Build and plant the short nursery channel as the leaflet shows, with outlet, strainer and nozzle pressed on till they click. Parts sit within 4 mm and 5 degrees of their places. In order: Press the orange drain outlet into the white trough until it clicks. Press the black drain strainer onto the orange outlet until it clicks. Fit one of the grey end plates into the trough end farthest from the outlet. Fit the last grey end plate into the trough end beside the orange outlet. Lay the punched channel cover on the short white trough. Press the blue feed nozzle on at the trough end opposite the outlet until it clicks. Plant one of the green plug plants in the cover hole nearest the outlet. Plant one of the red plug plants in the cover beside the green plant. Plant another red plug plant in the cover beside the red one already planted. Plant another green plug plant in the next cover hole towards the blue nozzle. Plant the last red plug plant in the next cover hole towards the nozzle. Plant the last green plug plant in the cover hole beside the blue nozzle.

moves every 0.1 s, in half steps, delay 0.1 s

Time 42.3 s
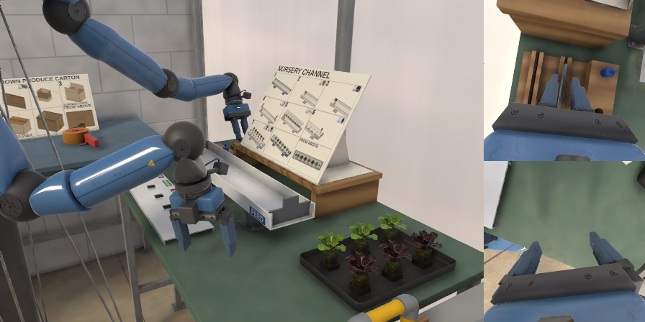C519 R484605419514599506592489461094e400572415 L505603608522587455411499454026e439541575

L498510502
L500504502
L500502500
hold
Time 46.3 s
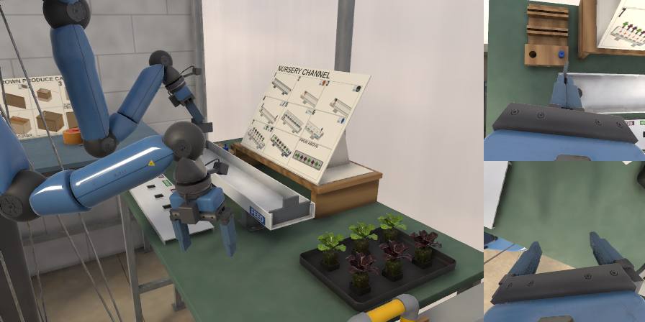C519 R484605419514599506592490461094e400572415 L465575577546587519538500408005e395578525

L482520486500482500500
L491518495500490500500
L498514500
L500510500
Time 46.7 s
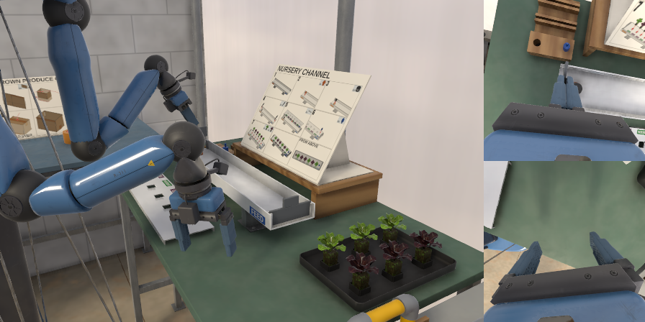C519 R484605419514599506592489461094e400572415 L462579575544587523547500411005e390578520

L500506500
hold
hold
hold
L500500500
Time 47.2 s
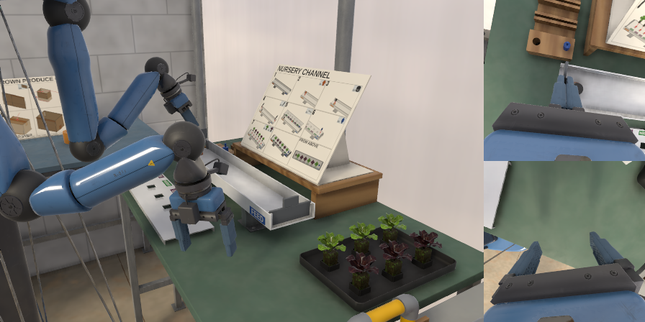C519 R484605419514599506592489461094e400572415 L462580575544587523546500411005e390578520

L500504500502502500500
L500508498
L500510498
L500510500
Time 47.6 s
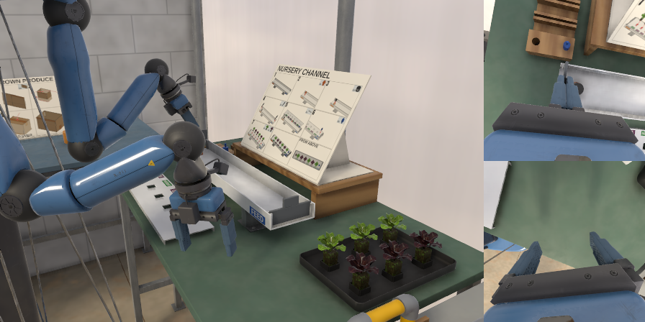C519 R484605419514599506592490461094e400572415 L462581575545586523545500411005e388578519

L498510500
L498512500
L500512500
L500510500
